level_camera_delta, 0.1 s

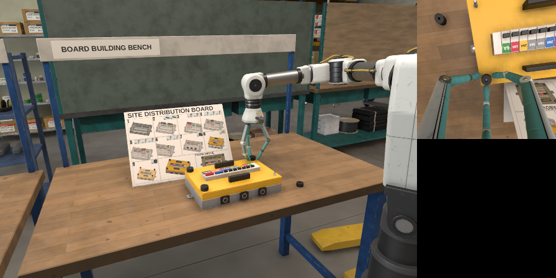R 166 421 1062, 0 100 0, -96 0 29, 31, tips 0 -21 200, 19 11 199, -19 11 200. Base. Camera 497, -1 30 95, 100 3 0

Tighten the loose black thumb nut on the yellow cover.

R500500500500507500490t500506500i496498500m504497500 B500500500
